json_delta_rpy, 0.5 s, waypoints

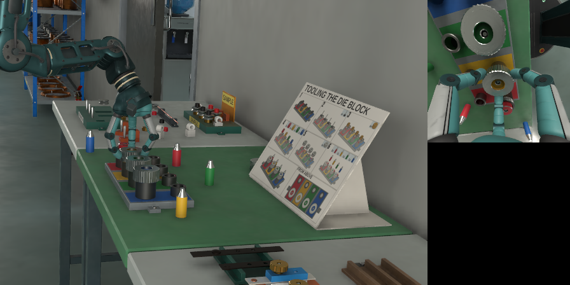R 325 38 878, 1 0 -100, -73 68 0, 51, tips 0 -35 152, 28 16 152, -30 17 152. Base. Camera -14 -1561 1296, 32 92 -23, 95 -31 6

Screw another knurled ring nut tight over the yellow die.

{"arm": {"position": {"x": -0.3, "y": -0.2, "z": 0.8}, "rotation": {"roll": -0.1, "pitch": 0.1, "yaw": -1.2}, "grip": 0.42, "thumb": {"thumb_x": 0.0, "thumb_y": -5.5, "thumb_z": 0.3}, "index": {"index_x": 6.1, "index_y": 2.8, "index_z": 0.3}, "middle": {"middle_x": -4.1, "middle_y": 2.2, "middle_z": 0.3}}, "base": {"forward": 0.1, "left": 0.0, "turn_left": 0.0}}
